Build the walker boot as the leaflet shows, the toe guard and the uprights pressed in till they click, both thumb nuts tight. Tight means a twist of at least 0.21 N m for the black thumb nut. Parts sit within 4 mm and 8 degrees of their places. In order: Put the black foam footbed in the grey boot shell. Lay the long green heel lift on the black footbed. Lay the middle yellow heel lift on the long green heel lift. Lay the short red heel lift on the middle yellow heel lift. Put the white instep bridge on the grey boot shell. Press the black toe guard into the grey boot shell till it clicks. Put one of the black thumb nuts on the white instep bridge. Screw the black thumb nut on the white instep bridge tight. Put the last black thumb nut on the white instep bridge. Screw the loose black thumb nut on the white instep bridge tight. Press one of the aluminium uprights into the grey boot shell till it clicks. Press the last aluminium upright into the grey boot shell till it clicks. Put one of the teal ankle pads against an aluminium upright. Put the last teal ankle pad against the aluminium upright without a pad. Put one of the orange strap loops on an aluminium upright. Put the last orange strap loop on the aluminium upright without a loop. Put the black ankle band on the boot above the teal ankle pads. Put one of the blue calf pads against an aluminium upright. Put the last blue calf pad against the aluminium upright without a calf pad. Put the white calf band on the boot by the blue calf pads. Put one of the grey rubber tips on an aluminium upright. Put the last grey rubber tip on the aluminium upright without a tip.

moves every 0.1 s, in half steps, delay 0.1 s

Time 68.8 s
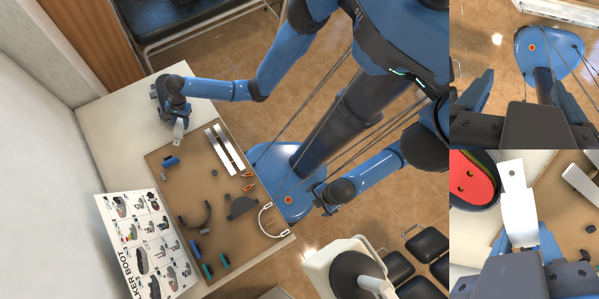C570 R449754371493597477594499466043e531714389 L589758285500600500451500587094e659696325

R443492611502562502500
R452492614500562502500
R458490615500560504500
R466488612500556504500
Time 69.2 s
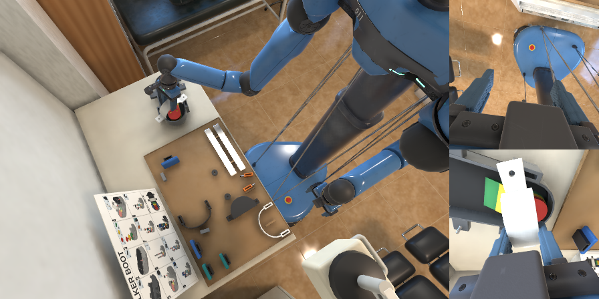C570 R436752396482597483567499426043e524712394 L589758285500600500451500587094e659696325

R473490603500552502500
R484492576500538502500
R491494549500524502500
R496498523
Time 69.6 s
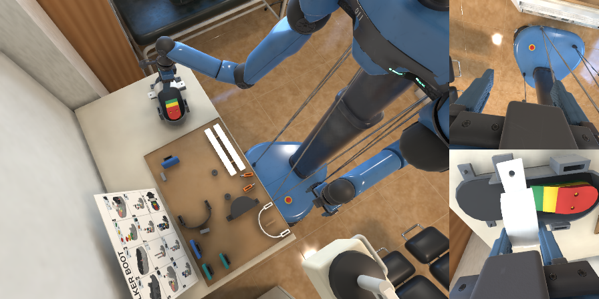C570 R430750418476597491535500406043e519710401 L589758286500600500451500587094e659696325

R499498506502502500500
hold
R500498498500500500500
R500500498
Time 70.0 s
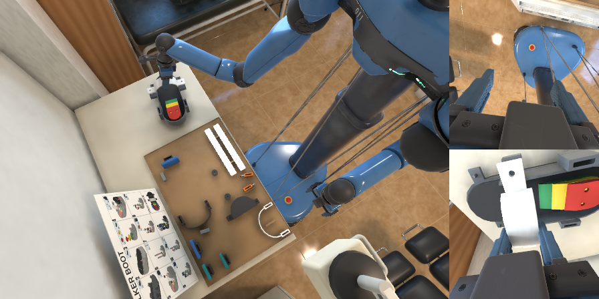C570 R430750421475597493530501405043e519709401 L589758285500600500451500587094e659696325

R500502500
R500506500
R500506500
R500506498
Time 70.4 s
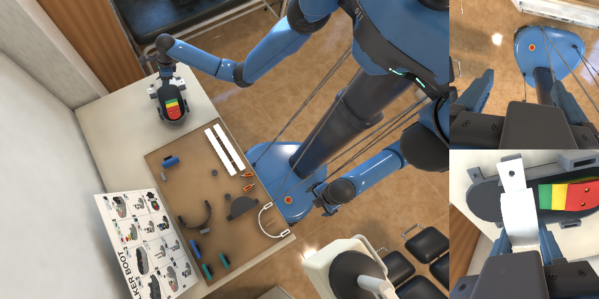C570 R430751421475597492530500405043e519709401 L589758285500600500451500587094e659696325

R500508498
R500510500
R500510500
R500510500
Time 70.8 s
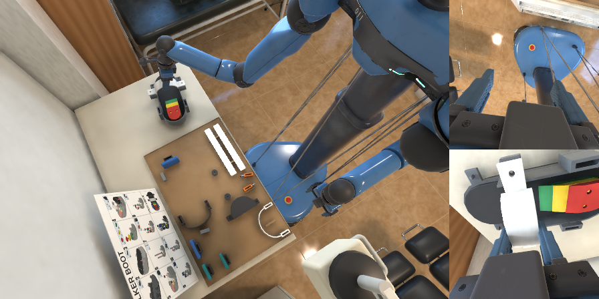C570 R429753420475597492530500405043e519709401 L589758285500600500451500587094e659696325

R502512500
R500512500
R500510500
R500508500
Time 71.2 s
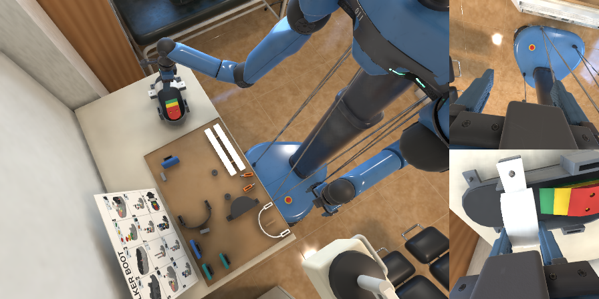C570 R429755420475597492530500405043e520710401 L589758285500600500451500587094e659696325

R500510500
R500510500
hold
R500500500
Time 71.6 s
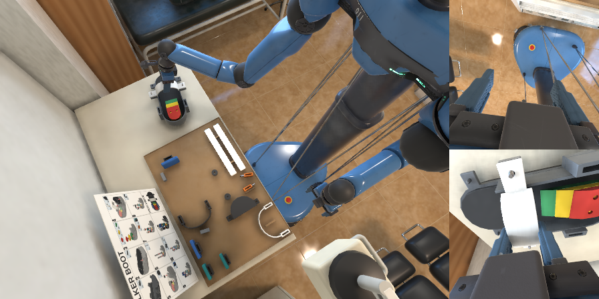C570 R429757420475596492530500405043e520710401 L589758285500600500451500587094e659696325

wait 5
R500500500500500500514
R500500500500500500513
hold
hold
hold
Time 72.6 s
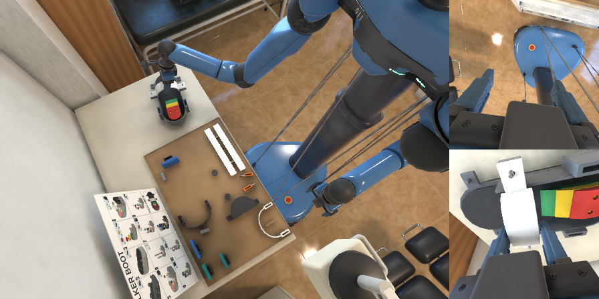C570 R429757420475596492530500405057e520710401 L589758285500600500451500587094e659696325

R500494500
R502486500
R515474504
R531464507500498500500
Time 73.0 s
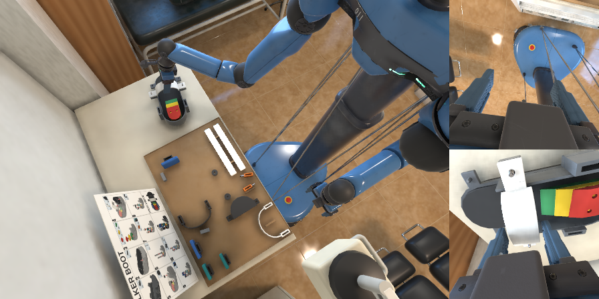C570 R429756420475597492530500405056e520710401 L589758285500600500451500587094e659696325

R538460496502492500500
R534460480502482498528
R521472452504468498500
R505488419508454499500
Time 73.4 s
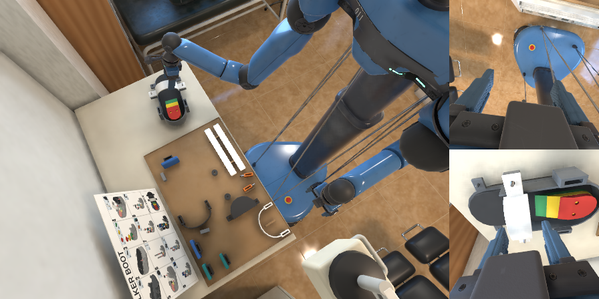C570 R437747419476597492537501407056e524712400 L589758285500600500451500587094e659696325

R497502394508442499500
R493510380508434499500
R497512376510432499500
R505512375510434499500
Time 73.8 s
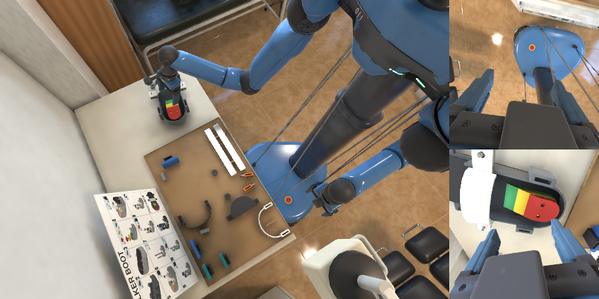C570 R437746401480597489567506426084e524712394 L589758285500600500451500587094e659696325

R513512374508432499500
R519512375506432501500
R527512378506432501500
R535512380508432501500
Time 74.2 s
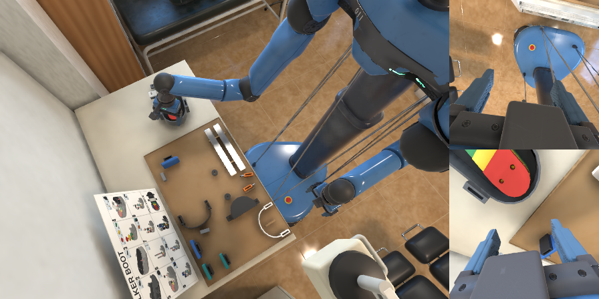C570 R439750369487598488597510477084e524712386 L589758285500600500451500587094e659696325

R542512381506432501500
R550512384506430501500
R557512389506430501500
R563512393506432501500
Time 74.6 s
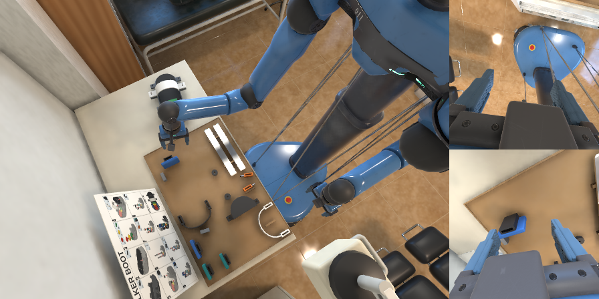C570 R449753343492599489595511530084e526712378 L589758285500600500451500587094e659696325

R569512396506432501500
R576512399504430502500
R580512405504430500500
R587512410506430499500
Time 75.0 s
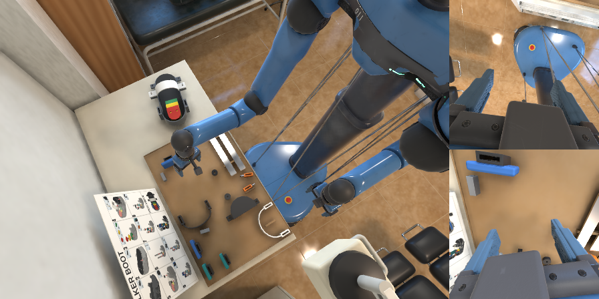C570 R464755320497600491565509575084e529712371 L589758285500600500451500587094e659696325

R592510418504430502500
R596512423504430502500
R603512429504428502500
R606510434504428502500
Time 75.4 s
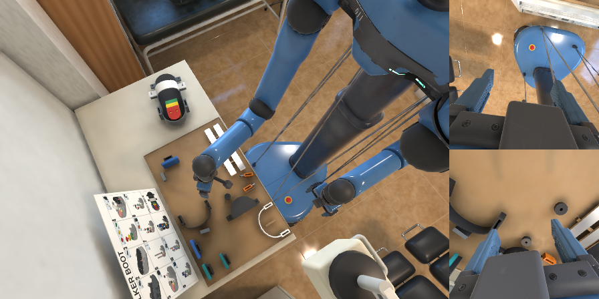C570 R484758301499600495517505598084e535712365 L589758285500600500451500587094e659696325

R606510442504432500500
R601510451504436500500
R581508465504448500500
R554506478502466500500
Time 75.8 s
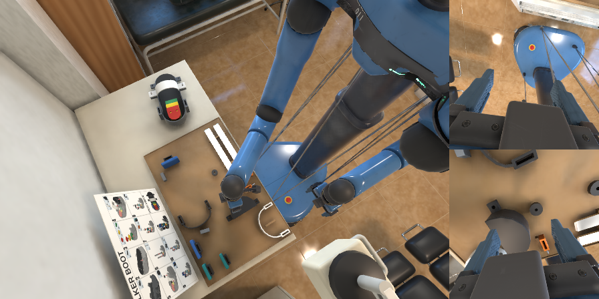C570 R508761288500600499464501593084e541712361 L589758285500600500451500587094e659696325

R527502489500484500500
R508500497
hold
hold
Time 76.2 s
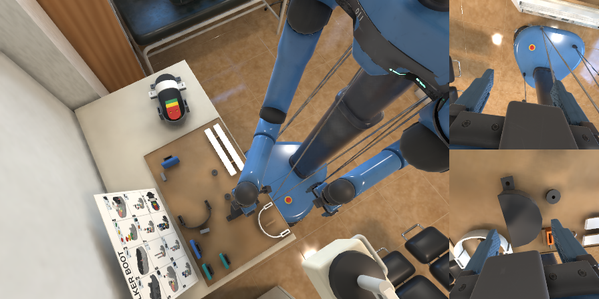C570 R515761285500600500449500586084e543711359 L589758285500600500451500587094e659696325

R498522498
R498546498
R498552500
R498548500
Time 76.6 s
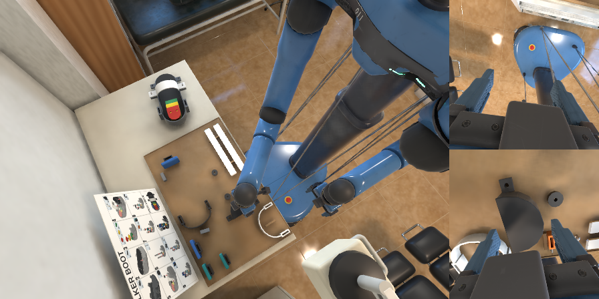C570 R515767285500600500450500586084e543711359 L589758285500600500451500587094e659696325

R498532500
R500514500
R500504500
R500502500
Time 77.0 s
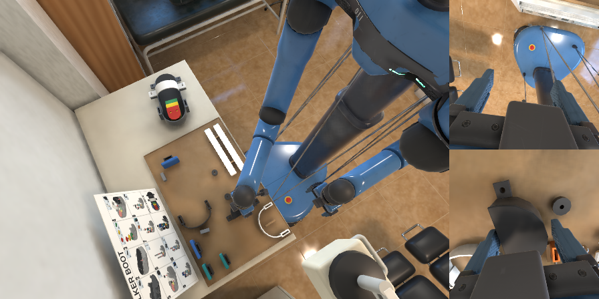C570 R515774285500600500450500586084e543711359 L589758285500600500451500587094e659696325

hold
R500500500500500500460
R500498500500500500460
R500498500500500500460
hold
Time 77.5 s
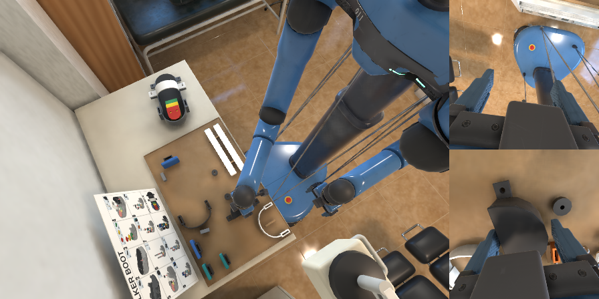C570 R515774285500600500450500586084e543711359 L589758285500600500451500587094e659696325

R500500500500500500460
R500500500500500500460
R500498500500500500490
R500488500500500500490
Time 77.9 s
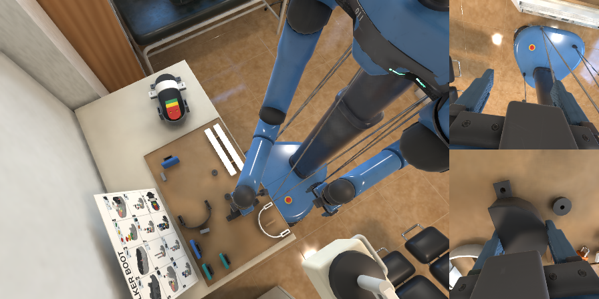C570 R515774285500600500450500586067e543711359 L589758285500600500451500587094e659696325

R500472500500500500490
R500458500
R500450500
R500458500
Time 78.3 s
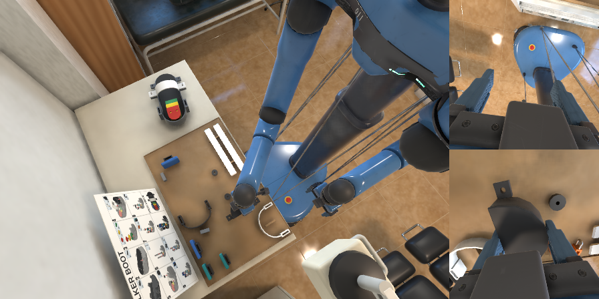C570 R515767285500600500450500586067e543711359 L589758285500600500451500587094e659696325

R500470500
R500484500
hold
hold
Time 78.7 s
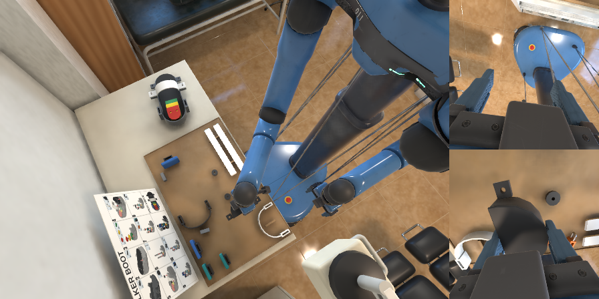C570 R515762285500600500450500586067e543711359 L589758285500600500451500587094e659696325

R473496507
R441494516500502500500
R416492525500504498500
R401490533
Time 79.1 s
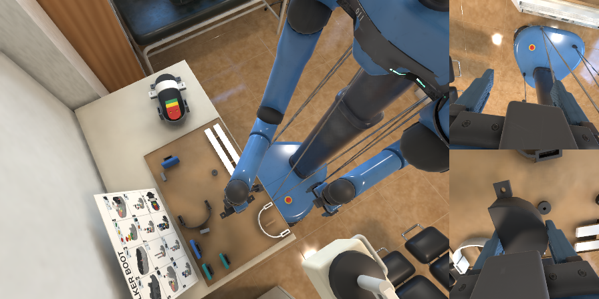C570 R506761287500600500451500587067e541711359 L589758285500600500451500587094e659696325

R394488539500504500500
R392488548500504502500
R393488556500504502500
R396486561500504502500
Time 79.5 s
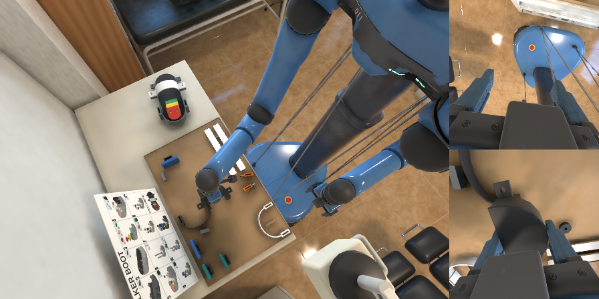C570 R483759296501600500453501588067e532709359 L589758285500600500451500587094e659696325

R401486567500504502500
R405488570500504502500
R410488578502504500500
R414486584502504500500
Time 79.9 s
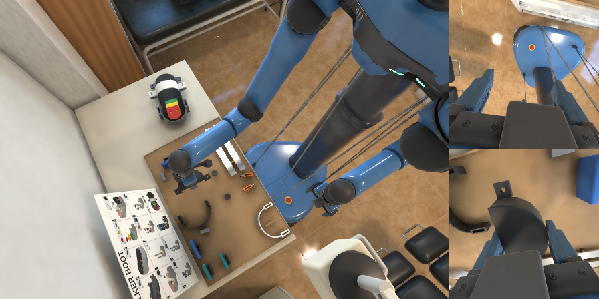C570 R461756312501600499456501590067e523707362 L589758285500600500451500587094e659696325

R419486587500504502500
R423488591500504502500
R428486594
R434484600500504500500
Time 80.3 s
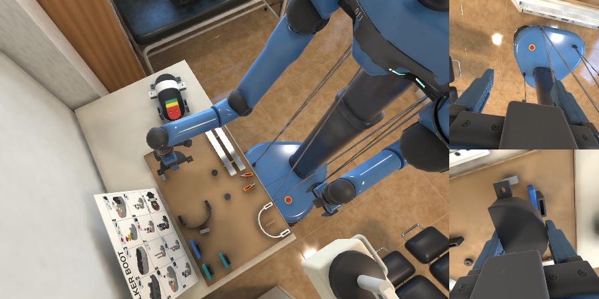C570 R442753331500600499458501591067e514705367 L589758285500600500451500587094e659696325

R441486603
R443486605502504502500
R451486608502504502500
R455484609500504500500
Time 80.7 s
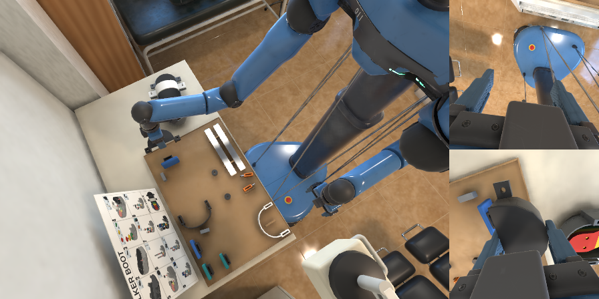C570 R429750354500600499461501592067e506702375 L589758285500600500451500587094e659696325

R464486612500504500500
R468486616
R474484615502504500500
R480484617
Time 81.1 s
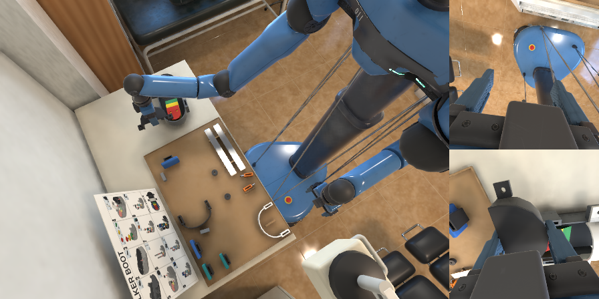C570 R421747380500600499463501593067e501700385 L589758285500600500451500587094e659696325

R486484618500504502500
R491484620500504502500
R499484619
R505484618502504500500
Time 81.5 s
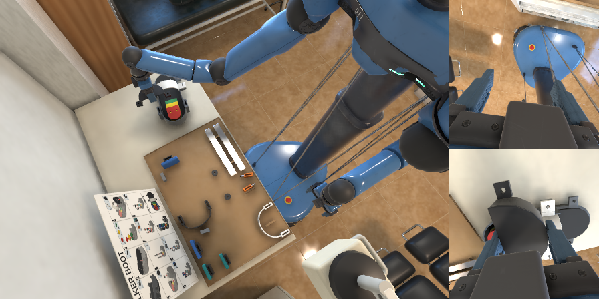C570 R418744406500600499466501594067e497697396 L589758285500600500451500587094e659696325

R511486618
R514488613500504500500
R515502599
R515520581
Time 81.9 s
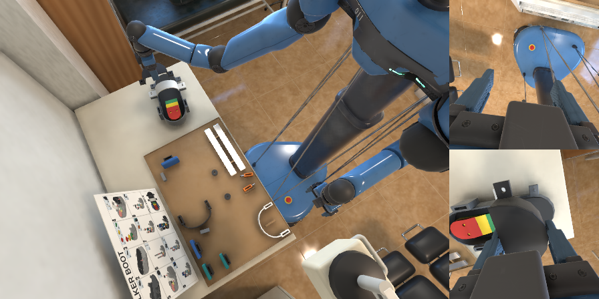C570 R421741432500600499468501595067e496694407 L589758285500600500451500587094e659696325

R512542555502502500500
R507562531
R503576512
R500576502
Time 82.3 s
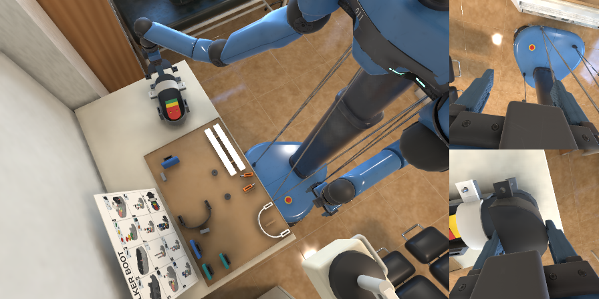C570 R423753443500600499469501595067e497693413 L589758285500600500451500587094e659696325

R500560500
R500538498
R502516498
hold
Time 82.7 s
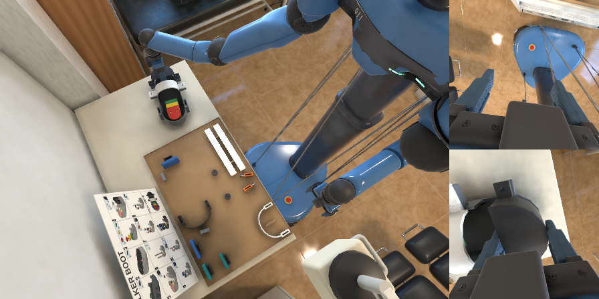C570 R423764443500600500469501595067e496692414 L589758285500600500451500587094e659696325

hold
R500500500
hold
R500502500
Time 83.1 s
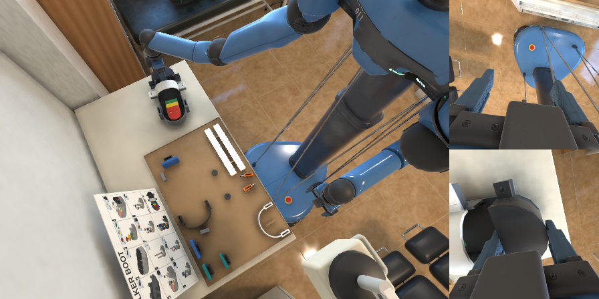C570 R423764443500600500469500595067e496692414 L589758285500600500451500587094e659696325

R502506500500500502500
R504510500
R502510500
R500510498
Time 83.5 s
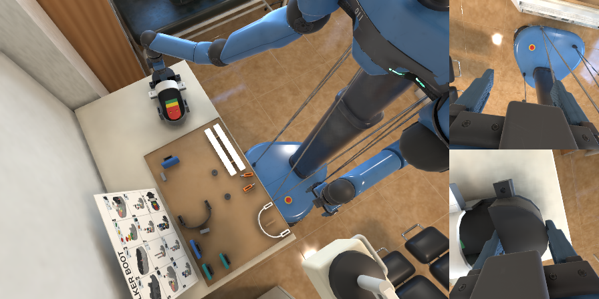C570 R423766443499600500469500595067e497693413 L589758285500600500451500587094e659696325

R502512498
R500512498
R500510498
hold
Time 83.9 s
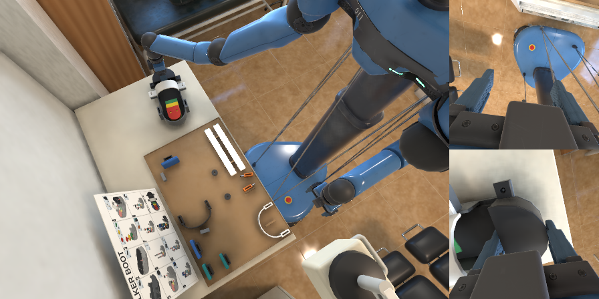C570 R423768443499600500469500595067e496692414 L589758285500600500451500587094e659696325

R502506498
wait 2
R502502498
R502498498
R502496496
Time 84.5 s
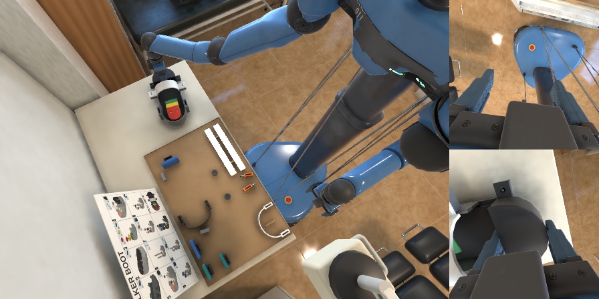C570 R423768443500600500469500595067e496692414 L589758285500600500451500587094e659696325

R502494496
hold
hold
hold
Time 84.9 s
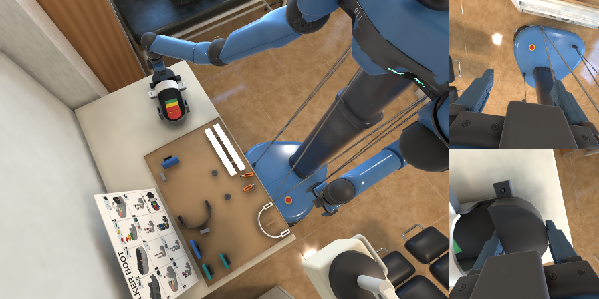C570 R423768443499600500469499595067e497692413 L589758286500600500451500587094e659696325

hold
R500498498
R500502498498500500514
R502500498498500500513
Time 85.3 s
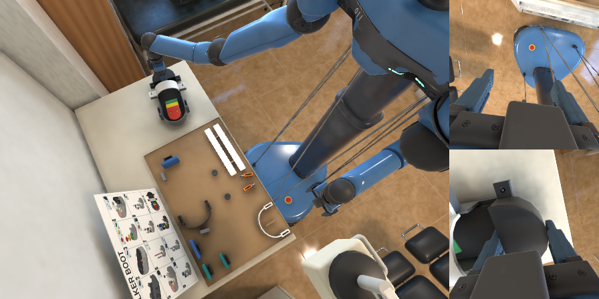C570 R423768443500600500469500595067e496692413 L589758286500600500451500587094e659696325

hold
hold
hold
R500500500
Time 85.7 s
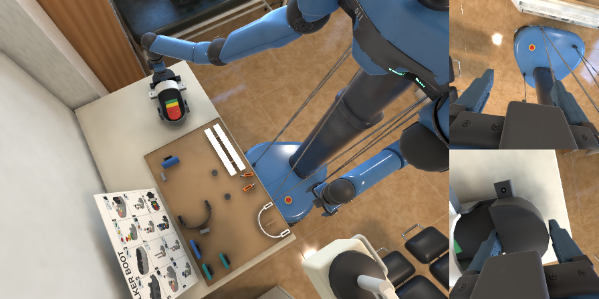C570 R424769442500600500469500595080e496692414 L589758285500600500451500587094e659696325

R500498502
R500488502
R500478500
R500464500
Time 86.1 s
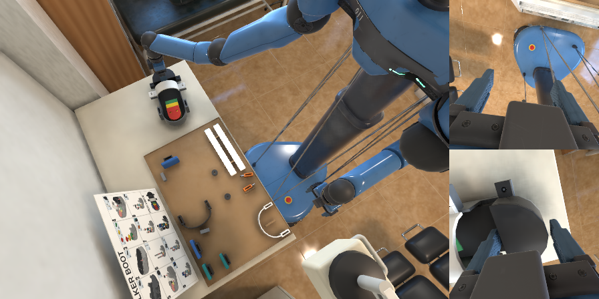C570 R424767443499600499469500595080e496692414 L589758285500600500451500587094e659696325

R500450498
R501438492500498500500
R502434480500496500464
R504446457500494502500
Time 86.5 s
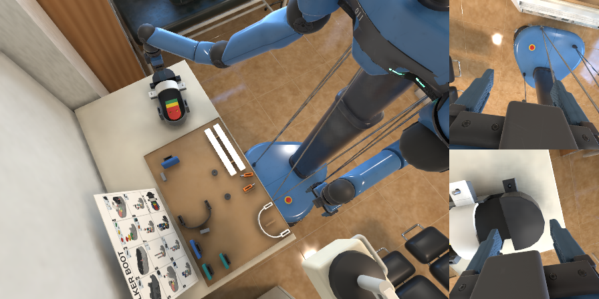C570 R424755441499600499468500595080e498694413 L589758285500600500451500587094e659696325

R507464433502492502500
R515484410502488502500
R519498393500484504500
R528504386501482506500
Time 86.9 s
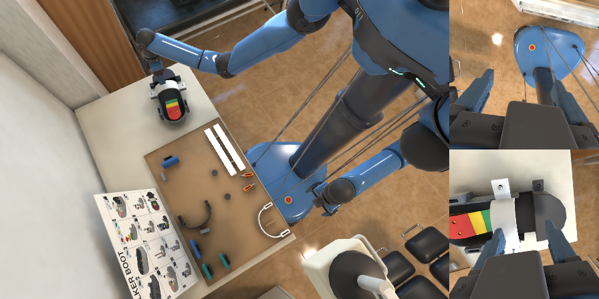C570 R426748425497600501461498592059e503700405 L589758285500600500451500587094e659696325

R536502388501482506500
R545500391498482504500
R551498394498482504500
R562494399498482504500
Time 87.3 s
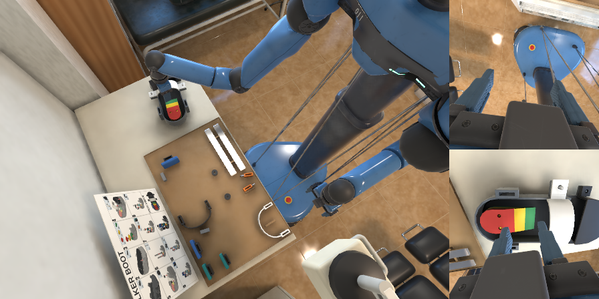C570 R434748400492600501449496586044e515708394 L589758285500600500451500587094e659696325

R568490404499482506500
R573490410499482506500
R575490414496484504500
R571496412496488500500
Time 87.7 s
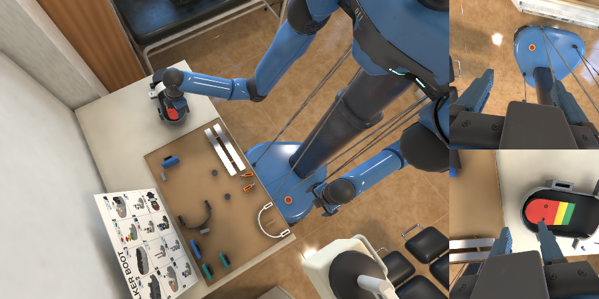C570 R450746380487599499438493578044e530714388 L589758285500600500451500587094e659696325

R563506409
R552520404498500496500
R544530401495506492500
R544538399497510490500
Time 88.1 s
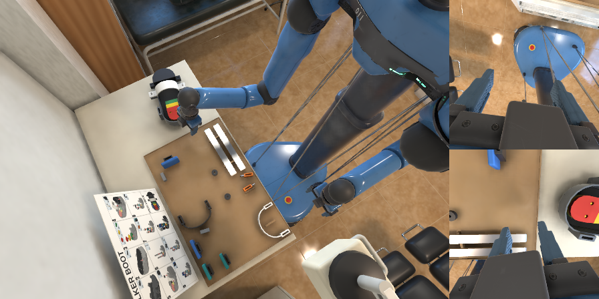C570 R463749359488599497436495577044e541716386 L589758285500600500451500587094e659696325

R546544399499512490500
R552544400499514490500
R558544405501514492500
R561542413501514492500
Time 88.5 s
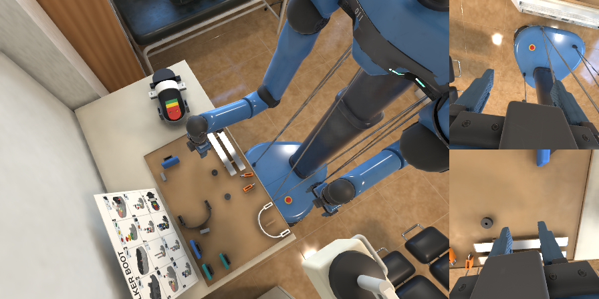C570 R474758337495600498443499582044e542716382 L589758285500600500451500587094e659696325

R560538423501512492500
R546528445502508496500
R529518467502506498500
R514508484
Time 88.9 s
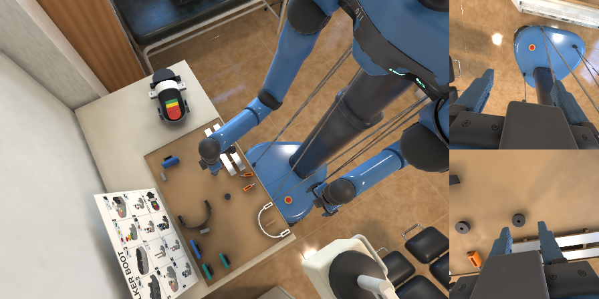C570 R486765323499600500450499586044e543716379 L589758285500600500451500587094e659696325

hold
hold
hold
R500524498498500498500
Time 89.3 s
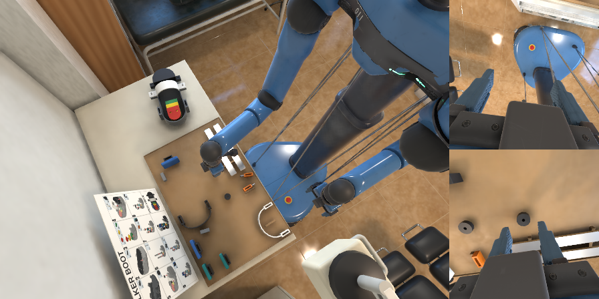C570 R487765322499600500450499587044e543716378 L589758285500600500451500587094e659696325

R500546498
R500552500
R500546500
R500532500
